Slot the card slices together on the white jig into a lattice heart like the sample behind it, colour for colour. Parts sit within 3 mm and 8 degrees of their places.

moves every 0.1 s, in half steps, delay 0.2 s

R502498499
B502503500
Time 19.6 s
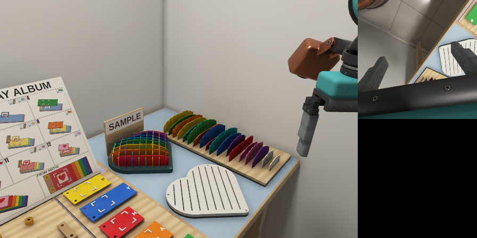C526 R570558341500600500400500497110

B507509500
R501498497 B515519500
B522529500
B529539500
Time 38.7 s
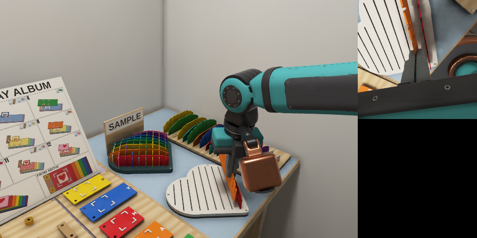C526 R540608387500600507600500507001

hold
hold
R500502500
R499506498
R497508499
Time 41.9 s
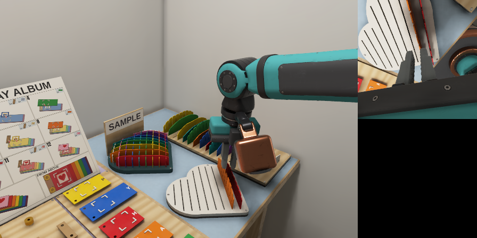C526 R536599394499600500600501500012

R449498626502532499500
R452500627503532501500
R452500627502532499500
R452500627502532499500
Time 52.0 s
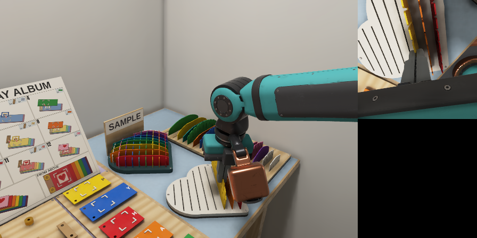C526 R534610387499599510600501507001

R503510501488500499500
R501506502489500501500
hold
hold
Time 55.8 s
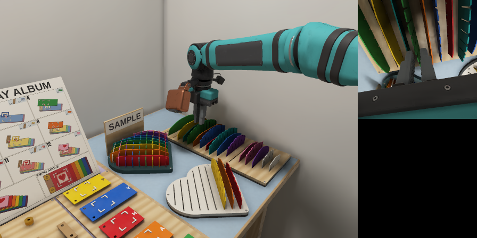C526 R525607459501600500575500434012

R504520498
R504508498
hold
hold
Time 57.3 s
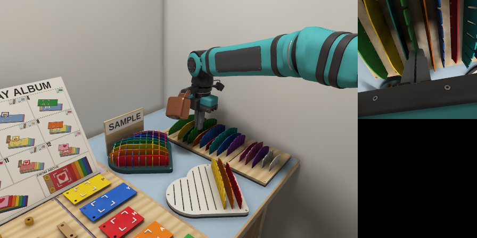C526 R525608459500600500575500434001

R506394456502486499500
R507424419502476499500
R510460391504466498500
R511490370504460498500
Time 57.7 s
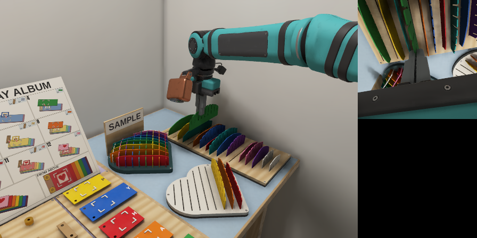C526 R525591455500600501579501438001

R511498366504460498500
R512498365502460499500
R511498366502460499500
R511498366502458499500
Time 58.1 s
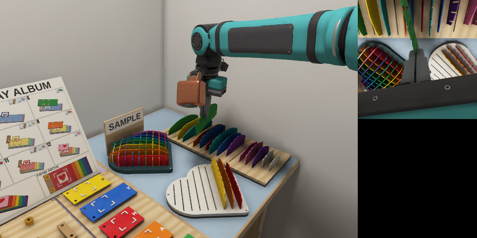C526 R527589430501600504592501461001

R511500366502458499500
R511500366502460499500
R512502367502460499500
R511520379502464499500
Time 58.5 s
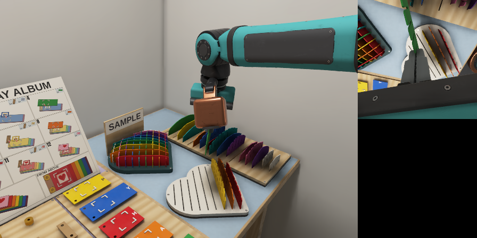C526 R528589409500600506599501483001

R509544398502470499500
R506572434500480500500
R503584467
R502576490
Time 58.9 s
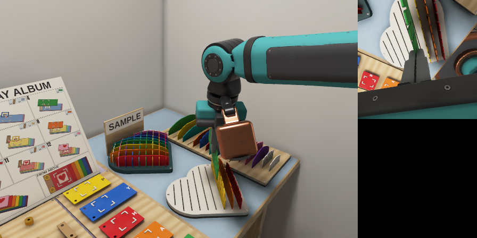C526 R530596387500600508600500506001

R501554497
R502526499
hold
hold
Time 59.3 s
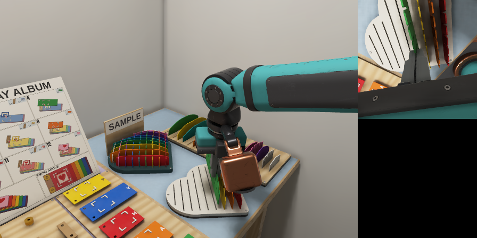C526 R530607386499600507600500507001

hold
R499502498
R497506499503502501500
R495506498
R496502497
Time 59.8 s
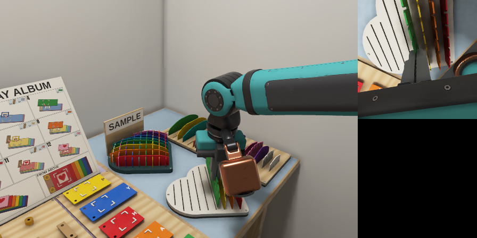C526 R530608386499600507600500507001

R501500497
R504500500
R504500498
R499502498
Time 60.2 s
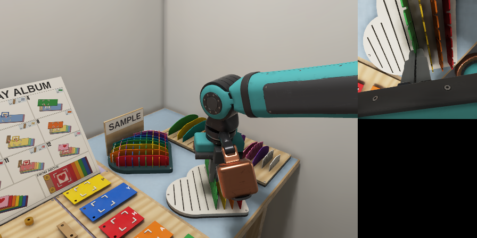C526 R529609386499600508600500506001

R498504496498498501500
R501508497496498500500
R502510499491500500500
R503510501488500499500
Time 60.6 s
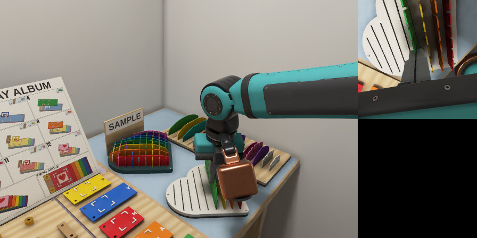C526 R529610386499600508600501507001

R501506502
R503500501494500501500
hold
R502498499500500500500
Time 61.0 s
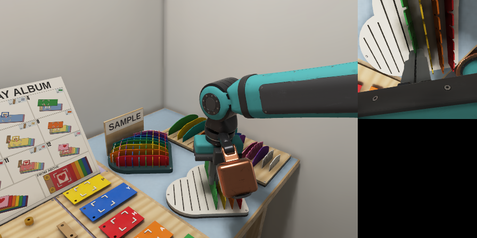C526 R529612386499600502600501507001

hold
hold
R502498499500500500511
hold
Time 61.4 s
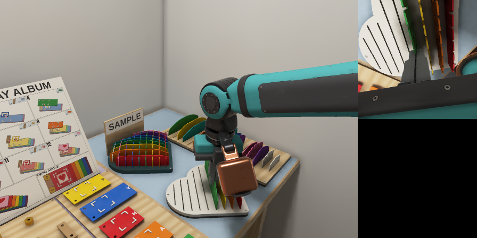C526 R529612387499600501600501507001

hold
hold
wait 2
R501486497
R501472497
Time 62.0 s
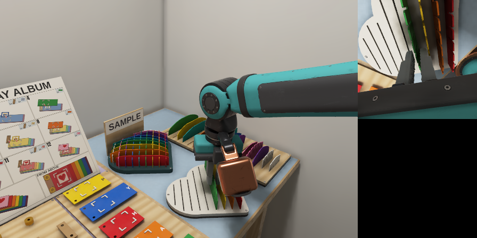C526 R529612387499600501600501507012

R502446499500502500500
R505428506500506500500
R513434538500518500500
R519456571500530500500
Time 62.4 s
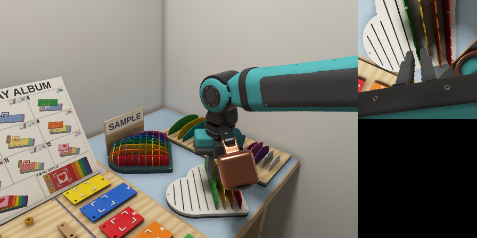C526 R529604387499600501600501506012

R524484601500540500500
R524496610500542500500
R526500610502542499500
R526500610502542499500
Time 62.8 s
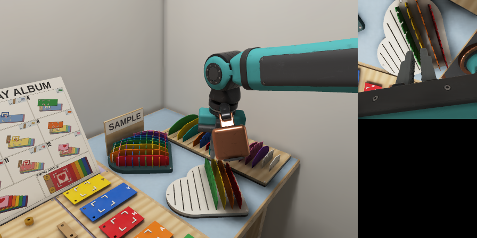C526 R533599405499600500598501482012

R526500610502542499500
R526500609500542500500
R526500609502542499500
R526502606502542499500
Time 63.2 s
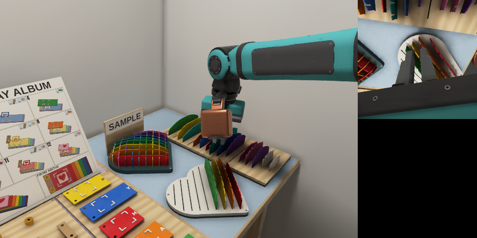C526 R537599422500600500592500460012

R525508600502540499500
R522512585500534500500
R515520558502522499500
R509522529502512499500
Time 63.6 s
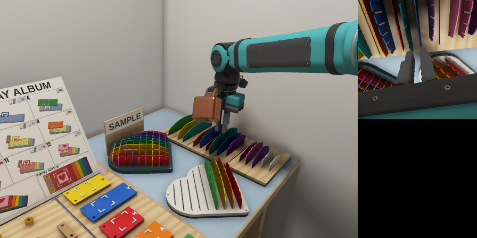C526 R541601440500600500579500438012

R504516507
hold
hold
hold
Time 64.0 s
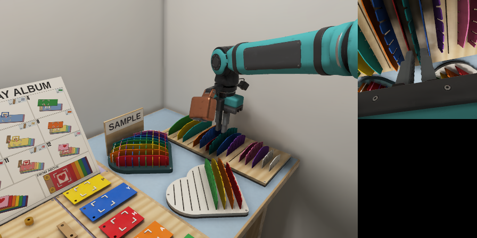C526 R542604444501600500575500434012

R502504499
R502514499
R502526499501498502500
R501534497
R503532496
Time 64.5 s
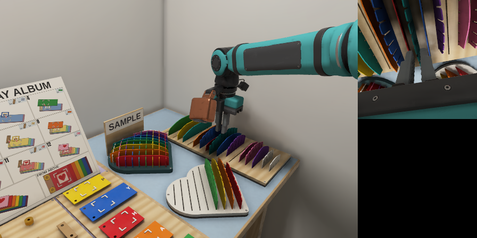C526 R542606444501600501575500434012

R501524497
R502512499
R502504499
hold
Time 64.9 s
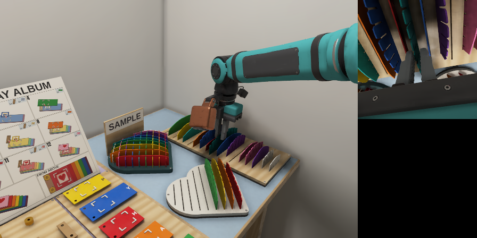C526 R542612444500600501576500435012

R503498496500500500488
hold
hold
hold
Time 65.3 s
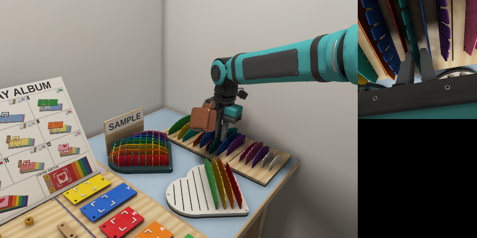C526 R542612444500600501576500435001

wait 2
R502486499
R502470499
R502442499
R503418496
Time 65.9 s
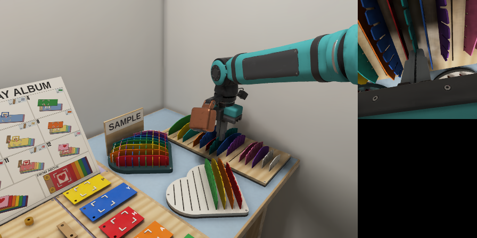C526 R542611444500600501576500435001

R498396488500496500500
R495392473500492500500
R484418443502480499500
R478452415504468498500
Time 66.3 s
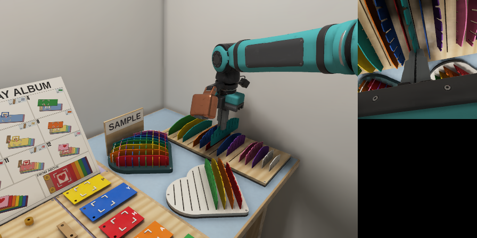C526 R542595442500600501577500437001

R470482391504458498500
R470494387504456498500
R470500387502456499500
R468500388502458499500
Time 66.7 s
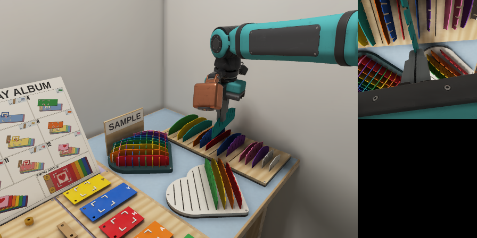C526 R537589428501600503588501452001

R468500388503458501500
R467498386504458500500
R470500387504456500500
R469504390504458498500
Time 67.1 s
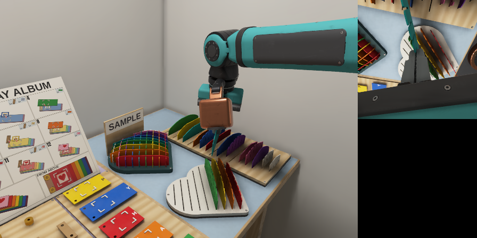C526 R531589409500600505597501477001

R474526403502462499500
R479552421500470500500
R488576452
R495584478498492501500
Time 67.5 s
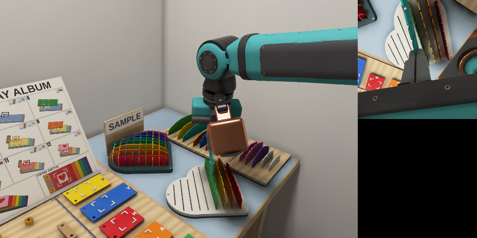C526 R526592390500600508600500502001

R499570494
R501548497
hold
R504506498
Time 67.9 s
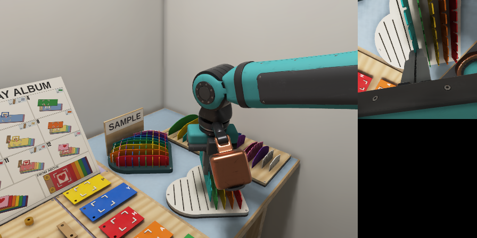C526 R525606386499600508600500508001

hold
R502498499
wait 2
R500504500
R497508499501502502500
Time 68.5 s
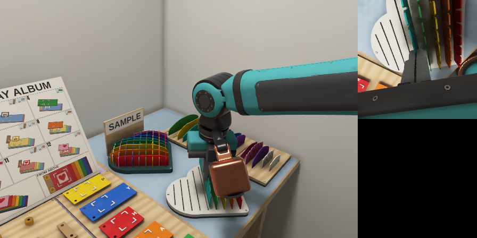C526 R525608386499600507600500508001

R497508499
R496504497
R501500497
R504500498
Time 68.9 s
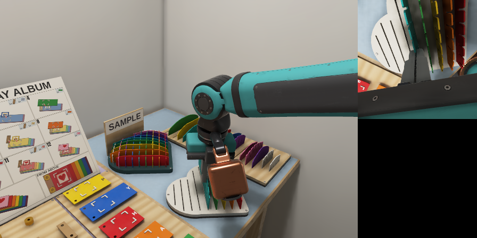C526 R524609386499600508600501507001

R504500498
R499502498
R499504498
R501506497497500499500
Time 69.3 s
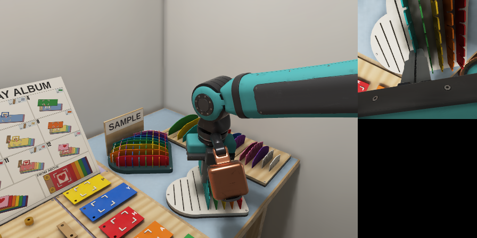C526 R524610386499600508600501507001

R502508499491500500500
R503510501487500500500
hold
hold
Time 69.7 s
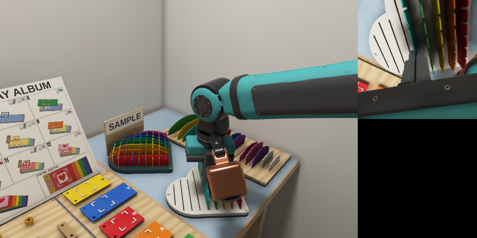C526 R524612386499600503600501507001

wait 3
R502500499
hold
hold
R502500499500500500511
hold
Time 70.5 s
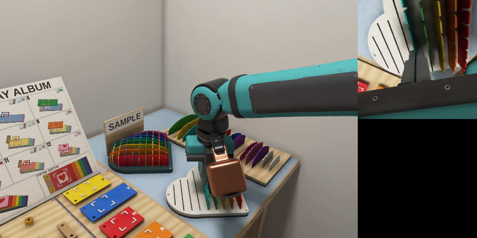C526 R524612386499600501600501507001

hold
hold
hold
hold
